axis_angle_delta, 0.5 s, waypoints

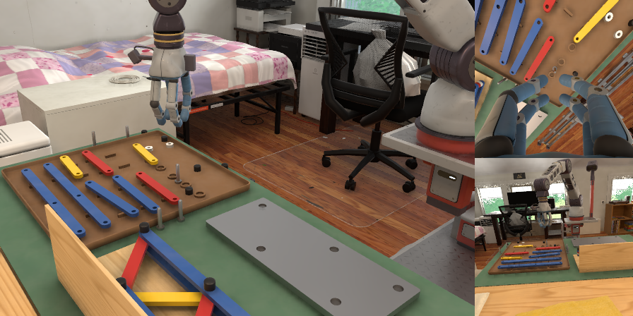R 890 -319 164, 0 -1 -100, -80 -60 0, 17, tips 18 -16 147, 18 16 147, -18 16 147, -18 -16 147. Base. Camera 1381 514 508, -57 -71 -42, -78 62 1

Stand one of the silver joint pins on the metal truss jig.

position: -0.5 0.0 -4.8; rotation: 0.00 0.00 1.00 4.5; gripper: 1.7; thumb: 0.0 0.0 0.0; index: 0.0 0.0 0.0; middle: 0.0 0.0 0.0; ring: 0.0 0.0 0.0
